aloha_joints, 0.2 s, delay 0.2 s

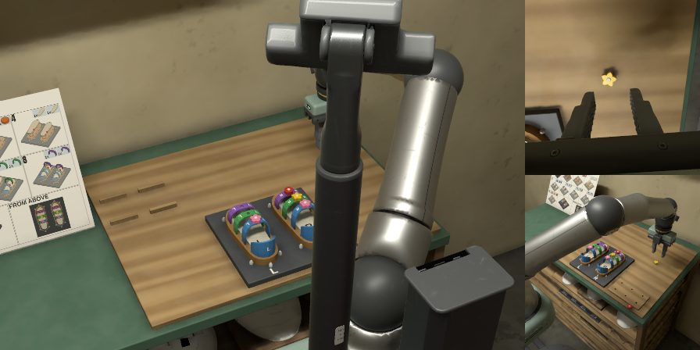R joints 50 56 49 77 137 -66 3, 614 -238 91, 0 0 -100, 1 -100 0, 38. Torso joints 542. Base. Camera -688 532 1141, 72 -33 -61, -42 -91 -1
[0.872, 0.970, 0.849, 1.350, 2.395, -1.148, 0.054, 0.35, 0.542, 0.000, 0.000, 0.000]

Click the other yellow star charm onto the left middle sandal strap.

[0.853, 1.020, 0.816, 1.376, 2.351, -1.073, 0.077, 0.35, 0.542, 0.000, 0.000, 0.000]
